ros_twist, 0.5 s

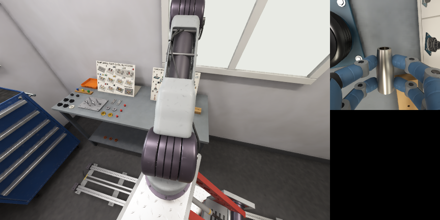R 341 -541 889, 1 -1 -100, 1 -100 1, 17, tips 19 -16 145, 18 17 146, -18 18 146, -18 -18 146. Base. Camera 160 117 1518, 28 -63 -72, -91 -41 0

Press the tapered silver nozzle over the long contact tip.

twist: {linear: {x: 0.006, y: 0.024, z: 0.169}, angular: {x: 0.30, y: -0.57, z: 0.13}}
gripper: {position: 0.002}
thumb: {thumb_x: 0.000, thumb_y: 0.000, thumb_z: 0.000}
index: {index_x: 0.000, index_y: 0.000, index_z: 0.000}
middle: {middle_x: 0.000, middle_y: 0.000, middle_z: 0.000}
ring: {ring_x: 0.000, ring_y: 0.000, ring_z: 0.000}
cmd_vel: {linear: {x: 0.000, y: 0.000}, angular: {z: 0.000}}
